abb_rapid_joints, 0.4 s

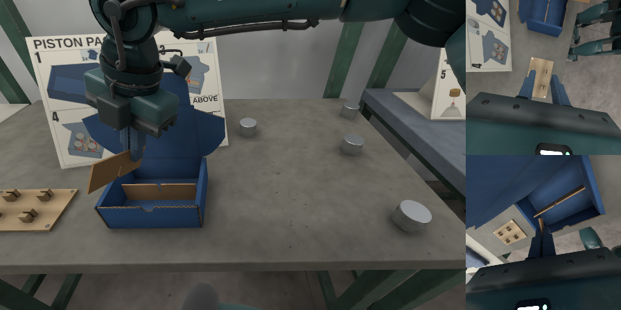R joints 122 4 -101 88 -58 66 -74, 404 117 968, 6 29 -96, -45 -85 -29, 2. L joints 99 65 -66 81 117 -115 -67, 430 363 1033, -6 -42 -90, -99 12 1, 30. Torso joints 255. Base. Head -7 40. Camera 113 -11 1192, 76 -10 -65, -13 -99 0
T_ROB_R: MoveAbsJ [121.9,4.4,-101.5,88.4,-58.2,66.3,-74.0], vmax, fine, tool0;
T_ROB_R: g_MoveTo 1.9;
T_ROB_L: MoveAbsJ [99.0,65.4,-66.1,81.2,116.7,-115.3,-66.7], vmax, fine, tool0;
T_ROB_L: g_MoveTo 30.2;
Set_torso [255.0];
Set_base [0.0,0.0,0.0];
Set_head [-7.2,40.3];

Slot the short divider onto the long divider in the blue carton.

T_ROB_R: MoveAbsJ [124.9,-0.8,-104.5,86.7,-64.4,71.4,-81.0], vmax, fine, tool0;
T_ROB_R: g_MoveTo 0.0;
Set_base [-0.1,0.2,0.0];
Set_head [-7.1,40.3];
